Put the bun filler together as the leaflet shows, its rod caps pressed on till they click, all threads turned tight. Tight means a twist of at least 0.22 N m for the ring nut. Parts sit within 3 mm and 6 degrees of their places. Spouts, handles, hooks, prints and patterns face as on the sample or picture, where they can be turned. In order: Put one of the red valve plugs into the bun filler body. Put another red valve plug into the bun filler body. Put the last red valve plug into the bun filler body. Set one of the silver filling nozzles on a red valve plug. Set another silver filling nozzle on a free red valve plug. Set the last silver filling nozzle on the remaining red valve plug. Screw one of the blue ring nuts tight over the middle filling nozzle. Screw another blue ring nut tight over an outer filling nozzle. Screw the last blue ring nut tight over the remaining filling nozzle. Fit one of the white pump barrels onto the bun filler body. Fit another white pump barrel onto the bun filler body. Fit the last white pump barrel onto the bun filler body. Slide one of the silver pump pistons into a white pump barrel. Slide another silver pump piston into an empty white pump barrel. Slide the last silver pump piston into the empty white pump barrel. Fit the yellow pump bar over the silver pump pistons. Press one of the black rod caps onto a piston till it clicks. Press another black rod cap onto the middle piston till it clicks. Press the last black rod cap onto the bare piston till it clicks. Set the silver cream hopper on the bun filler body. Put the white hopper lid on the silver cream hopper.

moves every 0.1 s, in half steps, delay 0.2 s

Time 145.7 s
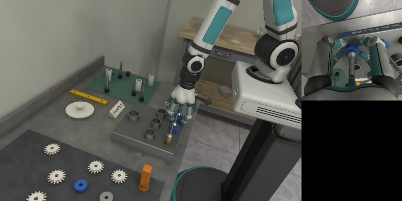C533 R549639444500600500408500460047t500468646i530490646m518526646r482526646l470490646e585481450

R502498502500408500500t500504500i496501500m498497500r503496500l504501500
R502498502500428500500
R500500500500458500500t500504500i496502500m498497500r503496500l504502500
Rt500504500i496502500m498497500r503496500l505502500
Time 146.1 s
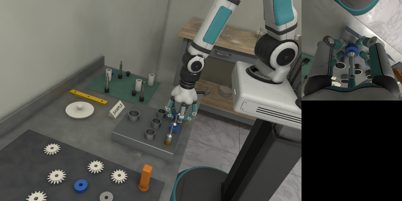C533 R549639444500600500448500415041t500472646i527491646m517524646r484523647l473491647e585481450

R502498502t500504500i496502500m498497500r503496500
Rt500499500i501500500m498497500r500499500l499500500
Rm497496500r500500499l499500499
Rt500515493i479507489m488484490r513481488l522507489
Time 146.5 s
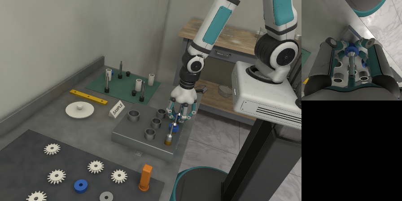C533 R549639444500600500450500413037t500473647i526492647m515521647r485522647l474492647e585481450

R502500502500506500500t500530482i461512472m478469473r524466471l540513472
R502498502500542500500t500535475i455514461m474463460r528461459l546515460
R502498502500582502500t500530481i461513470m477468470r524465468l540513469
R502498502500602502500t500527484i464513474m478470474r522467472l537512473
R502498502500604500500t500530480i461515468m476467468r524464466l540514467
